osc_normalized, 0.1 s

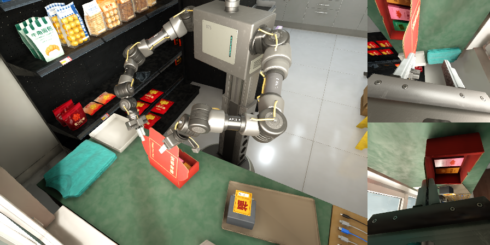R 584 -121 183, 11 64 -76, -98 -7 -20, 2. L 595 134 336, 21 -51 -83, 98 8 21, 62. Base. Camera 931 678 1073, -45 -57 -69, -74 67 -6

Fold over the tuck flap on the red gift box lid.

[0.000, 0.000, 0.000, 0.000, 0.000, 0.000, 1.00, 0.017, -0.064, -0.111, 0.000, 0.000, 0.000, -0.13, 0.000, 0.000, 0.000]
